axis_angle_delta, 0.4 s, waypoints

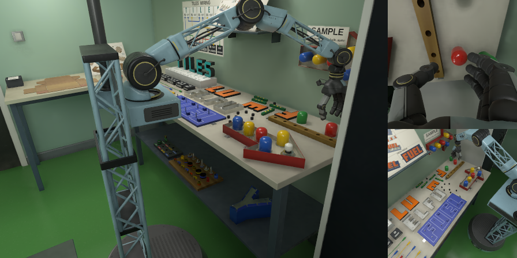R 918 -199 120, 2 -2 -100, 100 0 2, 65, tips 0 -45 176, 30 42 178, 0 43 179, -30 43 178. Camera -162 -1074 630, 34 84 -42, 92 -39 -4

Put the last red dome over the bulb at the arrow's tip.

position: 2.4 0.1 -2.1; rotation: 0.61 -0.79 0.00 1.4; gripper: 6.5; thumb: 0.0 -0.1 0.0; index: 0.0 0.0 0.0; middle: 0.0 0.0 0.0; ring: 0.0 0.0 0.0
